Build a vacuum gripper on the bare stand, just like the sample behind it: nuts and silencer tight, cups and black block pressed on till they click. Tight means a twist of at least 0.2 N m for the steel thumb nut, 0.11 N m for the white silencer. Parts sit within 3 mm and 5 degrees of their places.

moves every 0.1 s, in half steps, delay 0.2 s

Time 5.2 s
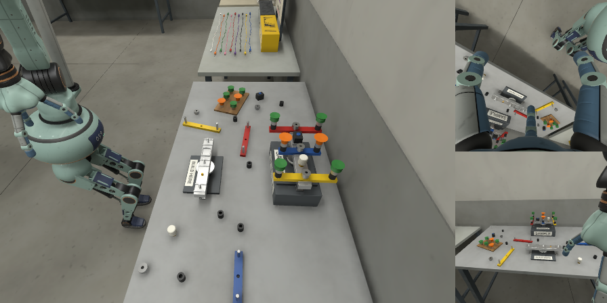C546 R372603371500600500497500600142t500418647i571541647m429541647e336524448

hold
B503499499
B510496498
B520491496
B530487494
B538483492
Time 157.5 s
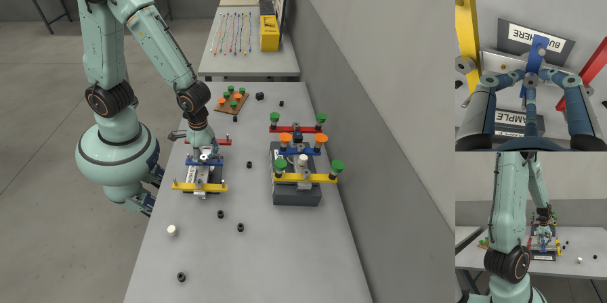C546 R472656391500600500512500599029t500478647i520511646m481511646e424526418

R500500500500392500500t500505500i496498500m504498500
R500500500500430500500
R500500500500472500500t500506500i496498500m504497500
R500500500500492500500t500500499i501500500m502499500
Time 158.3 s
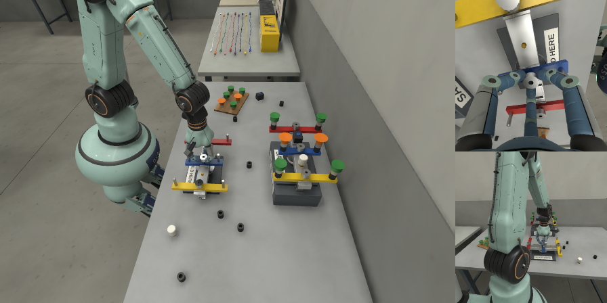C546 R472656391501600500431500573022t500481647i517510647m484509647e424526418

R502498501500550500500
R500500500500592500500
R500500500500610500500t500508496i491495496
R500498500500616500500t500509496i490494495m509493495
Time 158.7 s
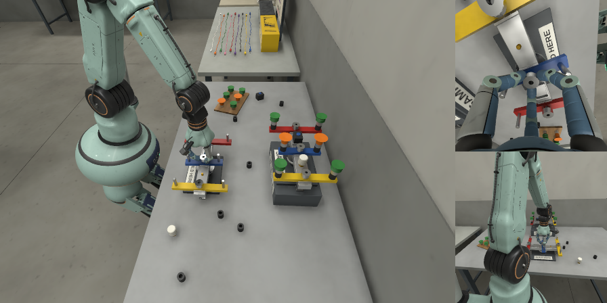C546 R472656391500600500452500588021t500482647i517509646m485510646e424526418

R500498500500616500500t500510495i488493494
R500500500501614498500m510492494
R498500499503616500500
R498498499502616501500
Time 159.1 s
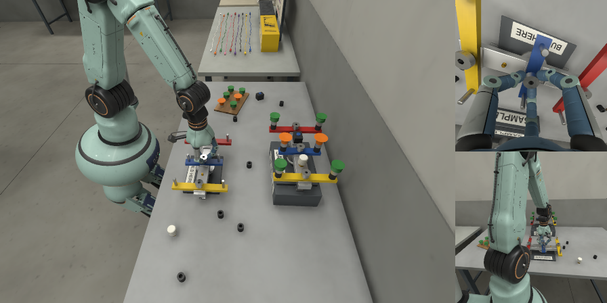C546 R472656391500600499546501589021t500482646i517509646m485510646e424526419

R500498500500614500500m510491494
R500498500500616500500
R498498499501616498500
R498498499501616498500
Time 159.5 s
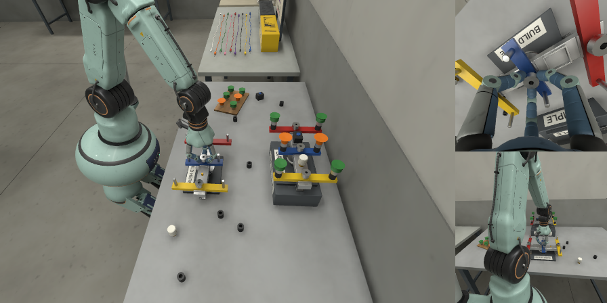C546 R472656391499600500598501520020t500482646i517509646m485510646e425526418

R499498502500614500500
R499498502500614500500
R497498500501614498500
R497498500501616498500
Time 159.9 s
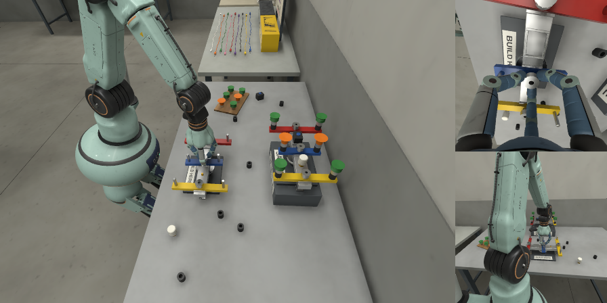C546 R472656391499600500578500438020t500482646i517510646m485510646e424526418

R499498502502616501500
R499498502502614501500
R499498502500616500500
R499498502500616500500i487494494m509490495
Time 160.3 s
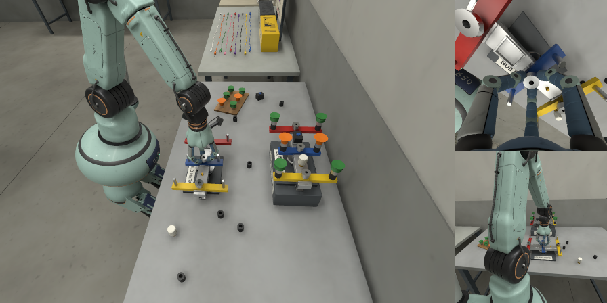C546 R472656391499600501513501401020t500482646i517509646m485510646e424526418

R499498502500616500500
R499498502500616500500
R499498502501614498500
R499500502501616498500
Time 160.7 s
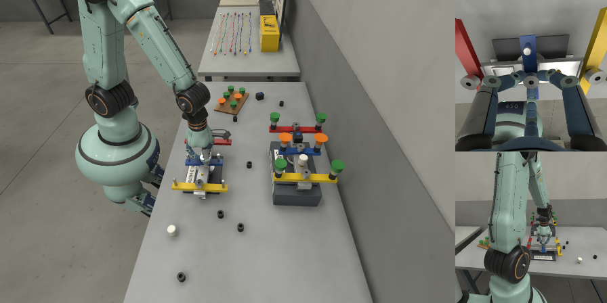C546 R472656391500600500424500435020t500482646i517510646m485510646e424526418

R500498500500614500500
R502498501500608500500t500508497i491495496m507493496
R502498501500568500500t500503499i497498499m503498499
R500498500500530500500t500499500i501500500m499501500
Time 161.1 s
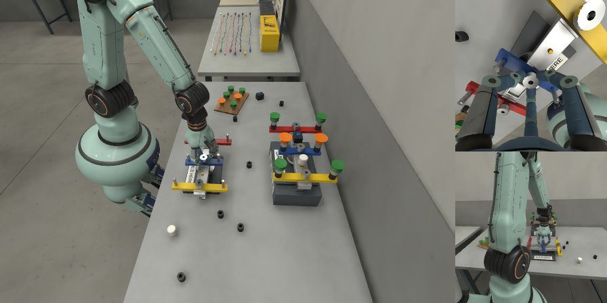C546 R472656391501600500401501515021t500482646i516510646m485509646e424526418

Rt500497500i503502500m497502500
hold
hold
hold
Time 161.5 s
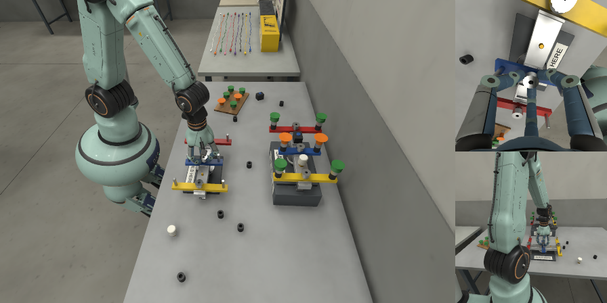C546 R472656391501600500404501528027t500478647i519511647m482511646e424526418

R500500500500452500500t500499500m499500500
R500500500500402500500m499500500
R500500500500386500500m499500500
R500500500499386502500
R500500500499386502500
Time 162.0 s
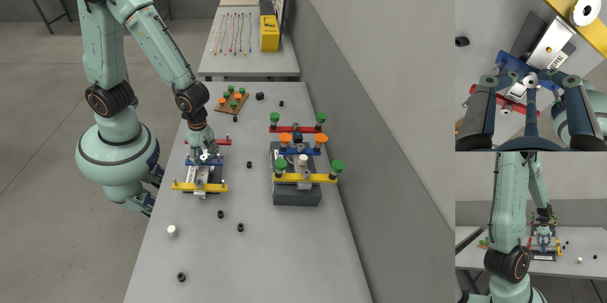C546 R472656391501600500400501491028t500478647i520511647m481511646e424526418

R500500500500384500500
R498500499500384500500
R498500499500384500500
R500502500500386500500
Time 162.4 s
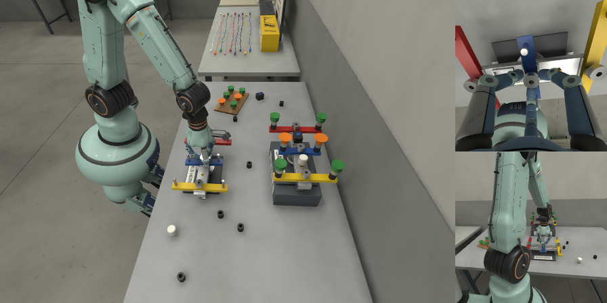C546 R472656391500600500442500418029t500477647i520511647m481511647e424526418

R500502500500386500500
R500500500500386500500
R500498500500384500500
R500500500500384500500
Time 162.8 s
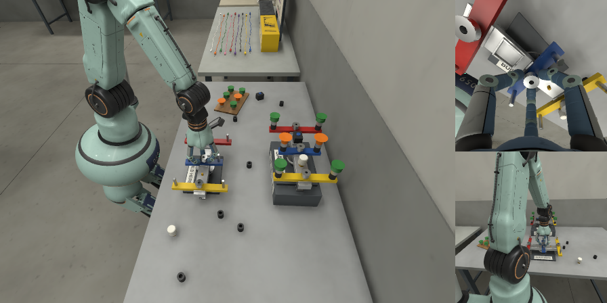C546 R472656391500600500537501407029t500477647i520511647m481511647e424526418

R500500500500386500500
R500500500500386500500
R500500500497384500500
R500500500497386500500
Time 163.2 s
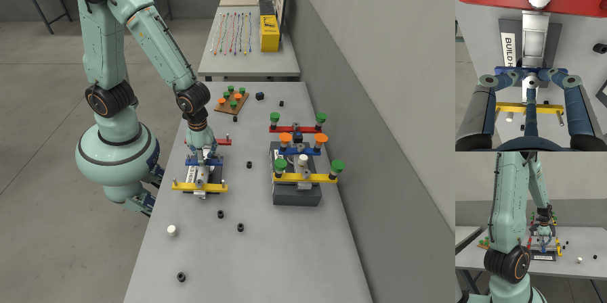C546 R472656391499600500591501459029t500477647i520511647m481511647e424526418

R502500501500384500500
R500500500500384500500
R500500500500386500500
R500500500499386502500
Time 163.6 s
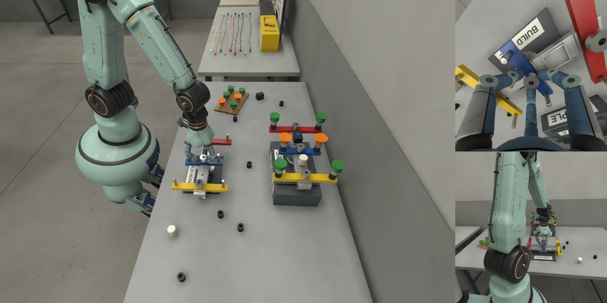C546 R472656391500600500584500554029t500477647i520511647m481511647e424526418

R500500500497384500500
R500500500500384500500
R500500500500386500500
R501500498500384500500
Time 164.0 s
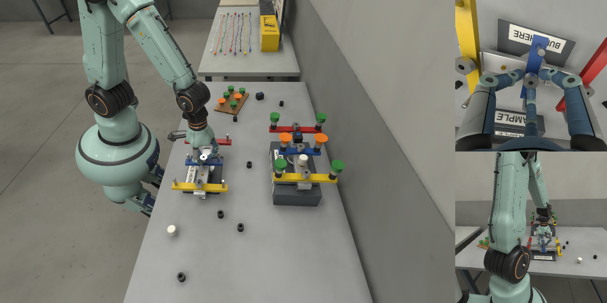C546 R472656391500600499512501599029t500477647i520511647m481511647e424526418

R500500500500392500500t500506500i496498500m504497500
R500500500498430499500
R500500500498472499500t500506500i496498500m504497500
R499500502500492500500t500502499i499499499m502499499
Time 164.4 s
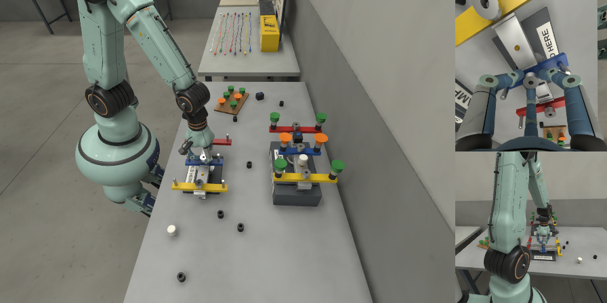C546 R472656391500600500436500577025t500480647i518510647m482510647e424526418

Rt500506497i494496497m507497497
Rt500510495i490494494m511495494
R500500500t500512495i488493494m513494494
R500500500500508500500t500511495m512494494
